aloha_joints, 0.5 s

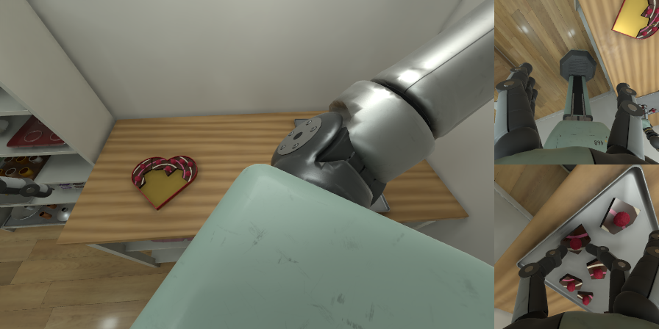R joints 38 138 -134 128 -5 -1 62, -89 -509 847, 0 2 -100, 100 -6 0, 28, tips 0 -24 145, 23 102 129, 0 22 147, -23 102 129. L joints 147 19 -108 110 -72 51 -89, 408 48 1225, 0 0 -100, 0 -100 0, 126, tips 0 76 145, 23 -74 147, 0 -74 147, -23 -74 147. Torso joints 747. Base. Head -60 54. Camera 87 -65 1464, 29 -50 -81, -87 -50 0
[2.559, 0.326, -1.890, 1.924, -1.255, 0.882, -1.552, 1.00, 0.000, 0.076, 0.145, 0.023, -0.074, 0.147, 0.000, -0.074, 0.147, -0.023, -0.074, 0.147, 0.664, 2.405, -2.343, 2.232, -0.082, -0.025, 1.089, 0.22, 0.000, -0.024, 0.145, 0.023, 0.102, 0.129, 0.000, 0.022, 0.147, -0.023, 0.102, 0.129, 0.747, 0.000, 0.000, 0.000, -1.050, 0.949]

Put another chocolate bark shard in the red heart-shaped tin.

[2.558, 0.326, -1.890, 1.926, -1.254, 0.880, -1.551, 1.00, 0.000, 0.076, 0.145, 0.023, -0.074, 0.147, 0.000, -0.074, 0.147, -0.023, -0.074, 0.147, 0.682, 2.342, -2.384, 2.202, -0.039, -0.048, 1.102, 0.02, 0.000, -0.015, 0.145, 0.023, 0.102, 0.129, 0.000, 0.013, 0.147, -0.023, 0.102, 0.129, 0.748, 0.000, 0.000, 0.000, -1.047, 0.949]
